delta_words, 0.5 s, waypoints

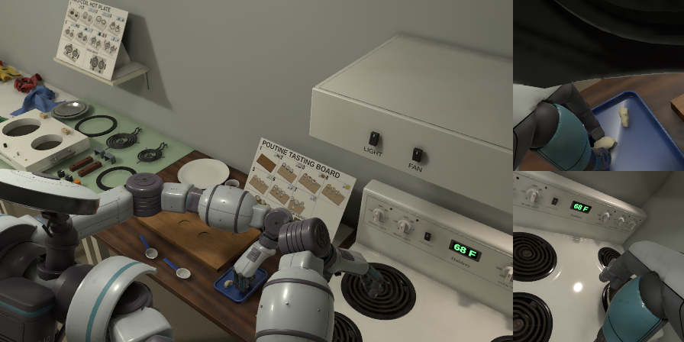R 199 921 783, 0 100 -1, 97 0 25, 119, tips 21 -14 152, 30 130 154, 6 130 155. L -47 1223 1079, -9 99 7, 63 0 78, 3, tips 21 -40 153, 24 -74 155, 9 -54 87. Camera 1248, 0 58 81, 100 1 0

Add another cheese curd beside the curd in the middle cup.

R away 1t500500500 L up 3 tipaway 0 close 3t500498499i500502499m500499499
